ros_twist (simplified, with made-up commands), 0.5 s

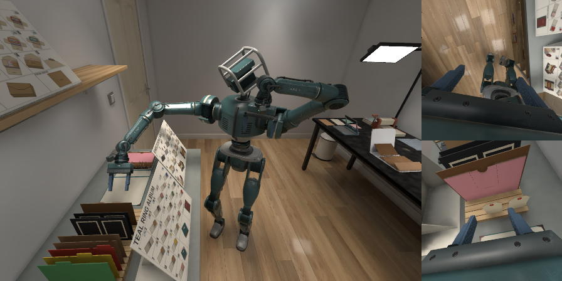R 663 -390 983, 63 36 -69, 49 -87 -1, 66. L 313 163 1270, 0 0 -100, 0 -100 0, 110. Base. Camera 1080 301 1649, -78 -38 -50, -44 90 2

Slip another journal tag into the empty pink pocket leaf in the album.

right_twist: {linear: {x: 0.023, y: 0.013, z: -0.035}, angular: {x: -0.02, y: 0.00, z: 0.00}}
right_gripper: {position: 0.066}
left_twist: {linear: {x: 0.000, y: 0.000, z: 0.000}, angular: {x: 0.00, y: 0.00, z: 0.00}}
left_gripper: {position: 0.110}
cmd_vel: {linear: {x: 0.000, y: 0.000}, angular: {z: 0.000}}
